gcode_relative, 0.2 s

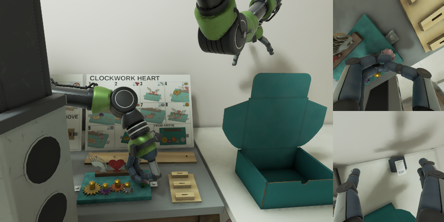R 729 -423 348, 56 -20 -81, 21 -91 37, 126, tips 0 -75 146, 12 74 147, -12 74 147. L 206 -144 34, 1 -1 -100, -37 -93 0, 0, tips 0 1 123, 12 -3 125, -12 -2 128. Base. Camera -356 -356 463, 91 24 -33, 27 -96 3

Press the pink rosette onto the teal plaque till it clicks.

T2 G91 G1 X-0.1 Y0.0 Z4.8
